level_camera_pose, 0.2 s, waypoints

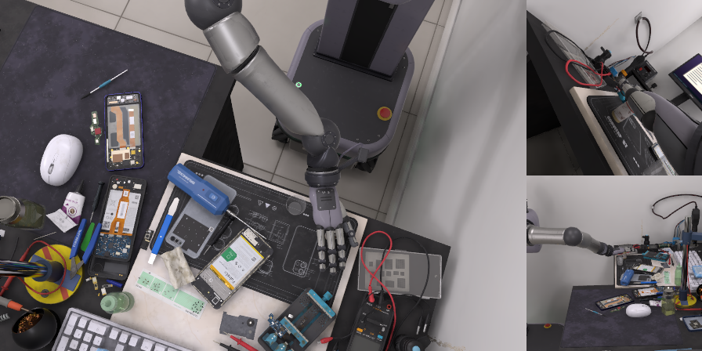R 123 912 102, 4 90 -44, 7 -44 -89, 25, tips 48 86 63, 21 121 80, 4 127 87, -15 122 82. Camera 912, -1 97 24, 100 1 0
R531728276504590456507456411025t500500500i500500500m500500500r500500500

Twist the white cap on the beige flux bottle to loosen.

R531730276504590456507456410035t506492508i503502499m501504496r497502498
